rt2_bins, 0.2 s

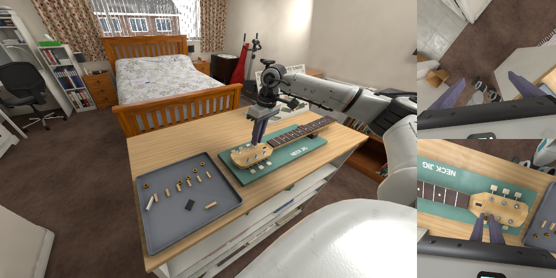R 433 -471 82, 0 0 -100, -5 100 0, 15. L 440 322 201, 0 0 -100, 74 -68 0, 128. Base. Camera 143 -46 467, 66 -42 -62, -54 -84 0

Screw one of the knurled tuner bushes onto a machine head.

0 128 128 121 128 128 128 254 128 128 128 128 128 128 0 128 128 128
